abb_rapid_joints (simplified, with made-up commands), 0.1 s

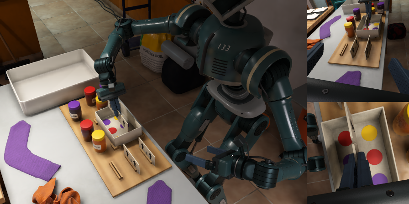R joints 73 48 -80 98 -83 69 -45, 474 -142 109, 0 44 -90, 100 0 0, 2. L joints 1 42 27 110 -67 89 -80, 392 295 236, 32 -90 -29, -90 -18 -41, 110. Torso joints 395. Base. Camera 852 754 993, -40 -64 -65, -85 53 0
T_ROB_R: MoveAbsJ [73.0,48.2,-80.4,98.0,-83.5,69.1,-44.6], v10, fine, tool0;
T_ROB_R: g_MoveTo 2.2;
T_ROB_L: MoveAbsJ [0.6,41.7,26.7,110.0,-66.7,88.6,-79.9], v10, fine, tool0;
T_ROB_L: g_MoveTo 110.0;
Set_torso [394.9];
Set_base [0.0,0.0,0.0];

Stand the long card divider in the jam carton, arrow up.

T_ROB_R: MoveAbsJ [71.8,48.7,-80.0,97.9,-83.0,67.5,-46.0], v50, fine, tool0;
T_ROB_R: g_MoveTo 0.0;
Set_base [-0.1,0.2,0.0];
